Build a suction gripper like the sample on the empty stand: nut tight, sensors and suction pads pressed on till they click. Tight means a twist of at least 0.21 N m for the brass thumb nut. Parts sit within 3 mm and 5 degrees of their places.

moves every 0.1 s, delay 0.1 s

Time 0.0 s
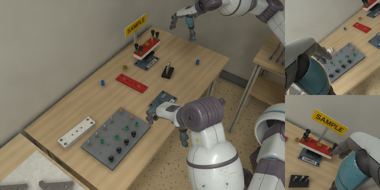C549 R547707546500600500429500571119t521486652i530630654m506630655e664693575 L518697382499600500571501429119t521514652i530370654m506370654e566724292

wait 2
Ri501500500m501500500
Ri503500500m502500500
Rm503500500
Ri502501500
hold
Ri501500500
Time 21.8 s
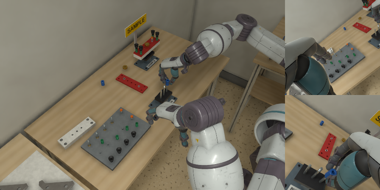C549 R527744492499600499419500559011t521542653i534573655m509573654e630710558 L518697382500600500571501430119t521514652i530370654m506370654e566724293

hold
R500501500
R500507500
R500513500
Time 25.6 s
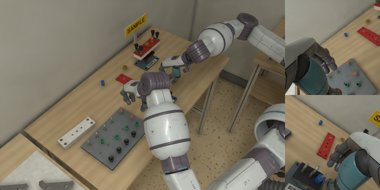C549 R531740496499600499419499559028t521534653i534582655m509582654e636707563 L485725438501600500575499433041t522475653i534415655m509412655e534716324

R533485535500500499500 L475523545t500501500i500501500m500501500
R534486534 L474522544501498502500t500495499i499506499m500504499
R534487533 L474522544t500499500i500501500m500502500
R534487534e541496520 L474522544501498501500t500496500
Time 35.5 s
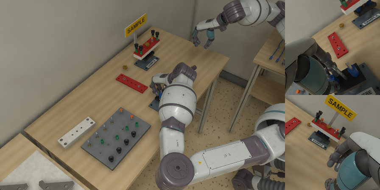C549 R574722539500600500419500559028t521534653i534582655m509582654e686706584 L518758480499600502581502441011t521460653i533431654m508427654e521712350

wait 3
Lt499497499i500500499m500502499
Lt500499500i500499500m500500501
Lt500501500m500499500
hold
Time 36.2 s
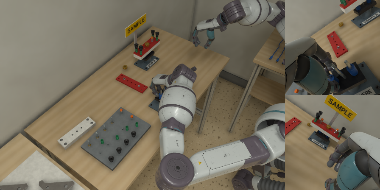C549 R574722539500600500419500559028t521534653i534582655m509582654e686706584 L519759480499600502581502441013t521461653i534429654m508426655e521712350

Lt500501500i500499500m500499499
Lt500501500i500498500m500498500
Lt500505500i500495500m500494500
Lt500508499i500489500m500491500
Lt501510500i500486500m500490500
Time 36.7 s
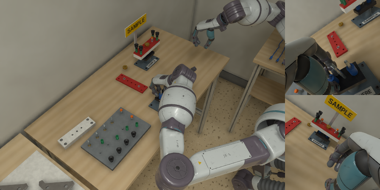C549 R574722539500600500419500559028t521534653i534582655m509582654e686706584 L519759480499600502581502441020t521464653i534426654m508422654e521712350

Lt501510500i500486500m500489500
Lt500511500i500488500m501489500
Lt500511500i500489500m501489500
Lt500511500i500489500m500489500
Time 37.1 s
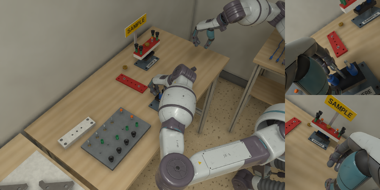C549 R574722539500600500419500559028t521534653i534582655m509582654e686706584 L518759480499600502581502441048t521477653i534409654m509408654e521712350

Lt500510500i500490500m500490500
Lt500506500
hold
hold
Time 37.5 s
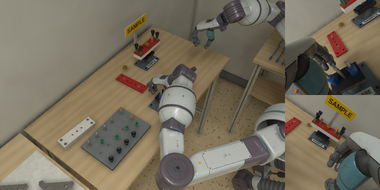C549 R574722539500600500419500559028t521534653i534582655m509582654e686706584 L518759480499600502581502441070t521488653i534397654m509397654e521712350

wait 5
L500499500
hold
L498496499
L494489497
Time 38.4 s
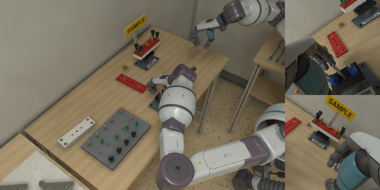C549 R574722539500600500419500559028t521534653i534582655m509582654e686706584 L518758480499600502580502441071t521488653i534397654m509396654e521712349

L483487493
L468492486500501500500
L456498481
L451502479500502500500e508509479
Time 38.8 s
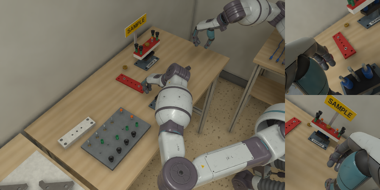C549 R574722539500600500419500559028t521534653i534582655m509582654e686706584 L506755474499600502580502440071t521488653i534397654m509396654e524712343

L450503479e508510481
L450504478500501500500e508507484
L450502479500501500500e506504487
L451503479500501500500e505504490
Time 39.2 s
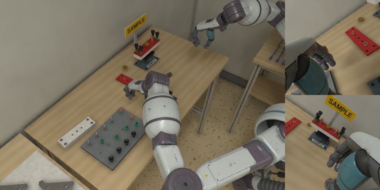C549 R574722539500600500419500559028t521534653i534582655m509582654e686706584 L484756465500600501578501438071t521488653i534397654m509396654e527715336

L451503479500501500500
L451503479500501500500
L450502479500501501500
L451503479500501501500
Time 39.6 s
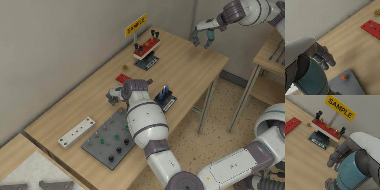C549 R574722539500600500419500559028t521534653i534582655m509582654e686706584 L463757456500600501577501436071t521488653i534397654m509396654e528716335

L451503480500501501500
Re501500500 L451503480500501500500e496503507
L451503480500501500500e495503509
L451504479500502501500e494501511
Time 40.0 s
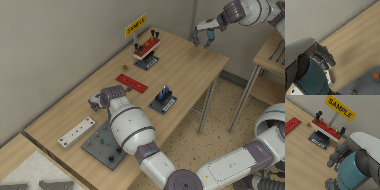C549 R574722539500600500419500559028t521534653i534582655m509582654e686706584 L441759446501600501576500435071t521488653i534397654m509396654e526716338

L451502480e493499514
L451503479500501501500e492499517
L454508481e491500519
L459517483500501501500e491506520
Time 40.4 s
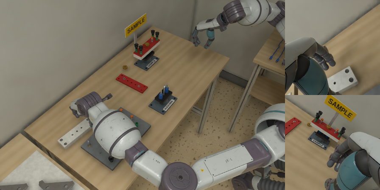C549 R574722539500600500419500559028t521534653i534582655m509582654e686706584 L420760437501600501575500433071t521488653i534397654m509396654e523716345

L471523489e493507515
L486525495e497506506
L497519499
L501508500
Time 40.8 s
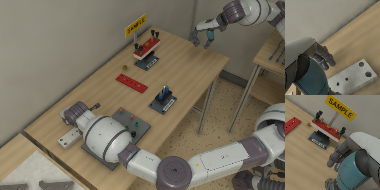C549 R574722539500600500419500559028t521534653i534582655m509582654e686706584 L412770434500600501574500433071t521488653i534397654m509396654e521719349

L501501500500500500500
L501500500
hold
hold
hold
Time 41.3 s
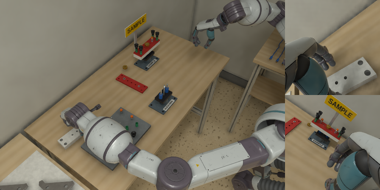C549 R574722539500600500419500559028t521534653i534582655m509582654e686706584 L413770434500600501574500433071t521488653i534397654m509396654e521719349

L501508498500500501500
L501516497499499501500
L501519497e500500498
L500514499e502497498
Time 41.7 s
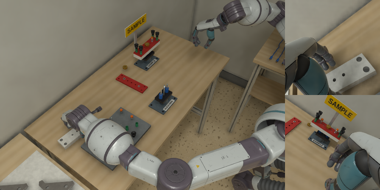C549 R574722539500600500419500559028t521534653i534582655m509582654e686706584 L413775433500600500575500433071t521488653i534397654m509396654e521719348

L500507500
hold
hold
L500500500
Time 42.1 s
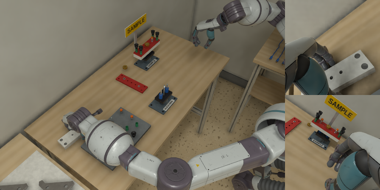C549 R574722539500600500419500559028t521534653i534582655m509582654e686706584 L413777433499600500575500434071t521488653i534397654m509396654e521719348

Lt500496500i500502500m500501500
Lt500493500i500505500m500505500
Li500505500
Lt500495500i500505500m500505500
Lt500496500i500505500m500505500
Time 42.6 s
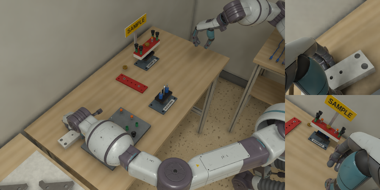C549 R574722539500600500419500559028t521534653i534582655m509582654e686706584 L413777433499600500575500434059t521481653i534402654m509401654e521719348

Li500505500m500505500
Lt500497500i500505500m500504500
Lt500501500i500499500m500499500
Lt501492499i500503500m500503500
Lt501482497i499507499m500507498
Lt502476495i499511498m499511497
Li499511498
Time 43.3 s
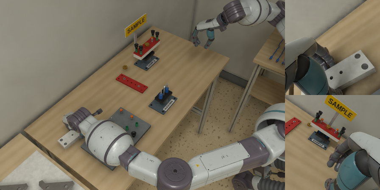C549 R574722539500600500419500559028t521534653i534582655m509582654e686706584 L413777433499600500575500434051t522477653i534406654m509406654e521719348

Lt502477495i499513498m499512497
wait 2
L500493500
L501486500
L504476502
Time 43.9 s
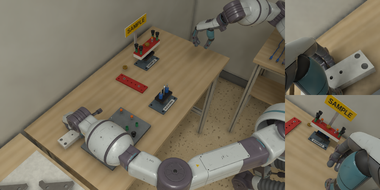C549 R573722539500600500419500559028t521534653i534582655m509582654e686706584 L413775433500600500575500434050t522477653i533406654m509406654e522718348

L510469504
L523469510
L536475516500499500500
L544481520e509499482
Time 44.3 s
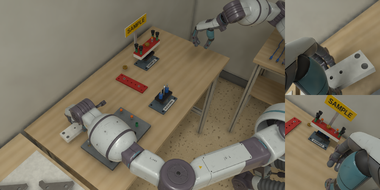C549 R574722539500600499419500559028t521534653i534582655m509582654e686706584 L422764437499600500575501434050t522477653i533406654m509406654e524715343

L545483521500499500500
L545485521
L545485521500499499500
L546485521500499499500
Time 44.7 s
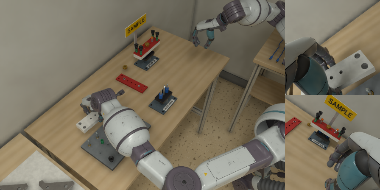C549 R574722539500600499419500559028t521534653i534582655m509582654e686706584 L442757447499600500576501435050t522477653i533406654m509406654e527714337

L546485521500499499500t501477496
L546485521e500499499
L545486521500499499500
L545486522
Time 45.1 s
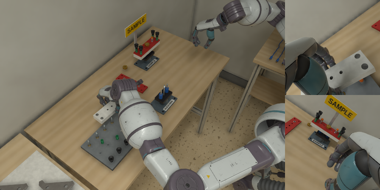C549 R574722539500600499419500559028t521534653i534582655m509582654e686706584 L462752456499600500577501436051t521477653i533407654m509407654e527713336

L545485522500499499500
L546485521
L546486521499499500500e495494511
L546485522e494494513
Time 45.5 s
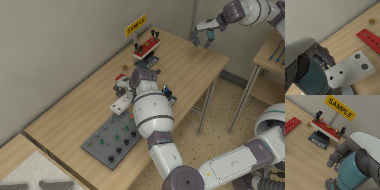C549 R574722539500600500419500559028t521534653i534582655m509582654e686706584 L481745465499600500578501438051t521477653i533407654m509407654e526710339

L545486522500499499500e494492514
L545485522e494488516
L545486521500499499500e493489519
L546485521
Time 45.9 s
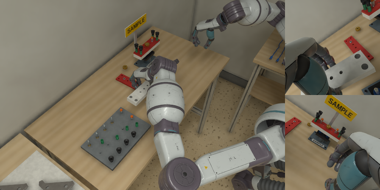C549 R574722539500600500419500559028t521534653i534582655m509582654e686706584 L501740475499600501579501439051t521477653i533407654m509407654e524706345

L545486521
L544490521499499499500
L540497519e493489526
L526507512
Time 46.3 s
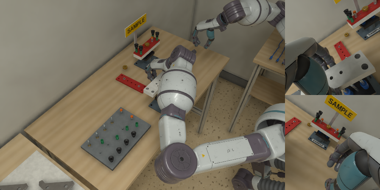C549 R574722539500600500419500559028t521534653i534582655m509582654e686706584 L520736484500600500580500440051t521477653i533407654m509407654e521700356

L510515505500500500500
L501512500
hold
hold
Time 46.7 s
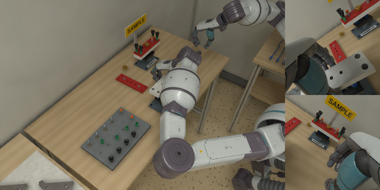C549 R573722539500600500419500559028t521534653i534582655m509582654e686706584 L522741485500600500580500440051t521477653i533407654m509407654e520701357

hold
hold
hold
hold
L499500500500500499500
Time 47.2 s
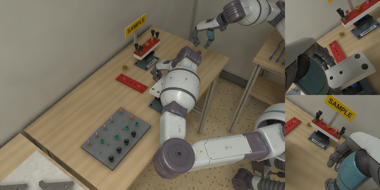C549 R574722539500600500419500559028t521534653i534582655m509582654e686706584 L522741485500600500580500440051t521477653i533407654m509407654e520701357

L499501501501500498500t500476495m500511498
L499503500
L500504500
L500504500
